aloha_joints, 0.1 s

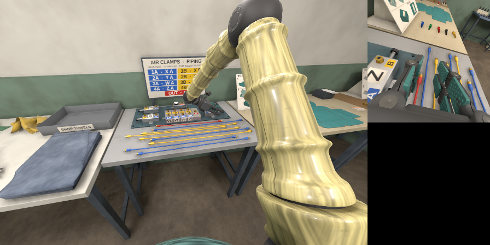R joints 137 10 3 94 -73 -79 -42, 764 -487 101, -16 -86 -49, -98 18 0, 32. Torso joints 444. Base. Head -18 34. Camera 133 -28 511, 78 -26 -56, -32 -95 0
[2.384, 0.181, 0.050, 1.642, -1.270, -1.380, -0.741, 0.29, 0.444, 0.000, 0.000, 0.000, -0.321, 0.601]

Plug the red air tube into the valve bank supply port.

[2.331, 0.190, 0.045, 1.633, -1.300, -1.352, -0.707, 0.23, 0.444, 0.000, 0.000, 0.000, -0.320, 0.601]
